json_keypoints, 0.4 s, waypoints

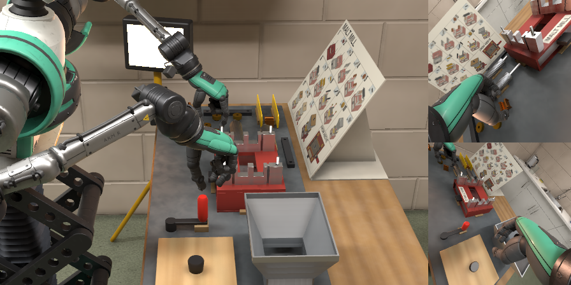R 414 -270 203, 0 0 -100, 82 57 0, 18, tips 15 31 124, 23 63 125, 6 64 125, -10 40 66, -21 39 60. L 435 230 66, -1 0 -100, -96 27 1, 24, tips 15 -19 125, 15 -73 125, 7 -44 74, -10 -40 66, -22 -40 59. Base. Camera 385 -1299 858, 3 87 -49, 100 -4 0
{"right": {"points": [414.8, -269.7, 323.0, 398.9, -280.3, 203.0, 430.0, -258.9, 203.0], "thumb": [15.2, 30.8, 124.3], "index": [23.4, 63.4, 124.9], "middle": [5.7, 63.7, 125.0], "ring": [-10.1, 40.2, 65.9], "little": [-21.1, 38.8, 59.5]}, "left": {"points": [436.4, 230.8, 185.6, 414.1, 236.2, 65.8, 456.6, 224.5, 65.5], "thumb": [14.8, -19.4, 124.8], "index": [15.5, -73.3, 125.2], "middle": [6.5, -43.5, 74.1], "ring": [-9.7, -40.5, 65.6], "little": [-21.7, -39.6, 59.2]}, "base": [0.0, 0.0, 0.000]}

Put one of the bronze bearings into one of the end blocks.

{"right": {"points": [414.9, -269.7, 322.9, 398.8, -280.5, 203.0, 430.3, -258.8, 202.9], "thumb": [15.2, 31.3, 124.3], "ring": [-10.2, 40.2, 66.0], "little": [-21.6, 38.7, 59.9]}, "left": {"points": [439.0, 232.8, 153.1, 416.5, 238.2, 33.3, 459.3, 226.5, 33.0], "thumb": [15.0, -19.4, 124.8], "index": [15.1, -73.2, 125.6], "middle": [6.5, -43.6, 74.3], "ring": [-9.7, -40.5, 65.4], "little": [-21.5, -39.6, 58.6]}}
